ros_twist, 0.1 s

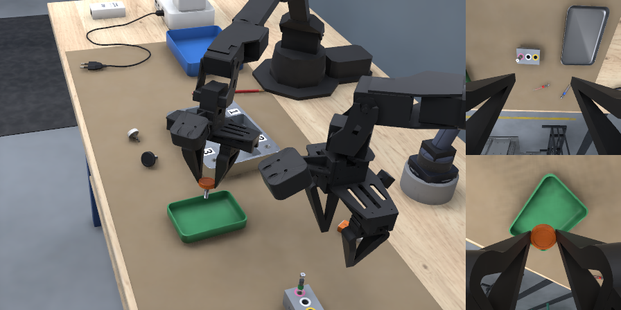R 431 -39 934, 12 14 -98, -73 68 1, 29. L 354 245 1032, 4 3 -100, -1 100 3, 66. Camera 686 709 1552, -30 -76 -58, -94 33 5

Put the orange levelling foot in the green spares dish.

right_twist: {linear: {x: -0.003, y: 0.013, z: -0.105}, angular: {x: 0.39, y: -0.32, z: 0.01}}
right_gripper: {position: 0.019}
left_twist: {linear: {x: 0.000, y: 0.000, z: 0.000}, angular: {x: 0.00, y: 0.00, z: 0.00}}
left_gripper: {position: 0.066}
